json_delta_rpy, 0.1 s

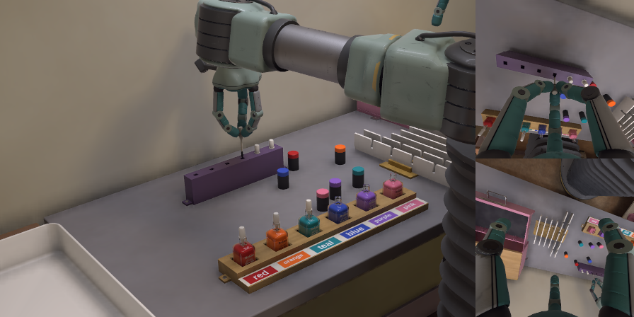R 433 -130 300, 0 0 -100, 0 100 0, 142, tips 0 -82 147, 71 41 147, -71 41 147. L 631 265 116, 0 0 -100, 83 -56 0, 6, tips 0 11 146, 10 -5 146, -9 -5 146. Base. Camera -531 749 616, 85 -34 -41, -40 -91 -6

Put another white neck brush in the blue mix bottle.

{"left": {"position": {"x": -12.4, "y": -3.7, "z": 9.0}, "grip": 0.00}}
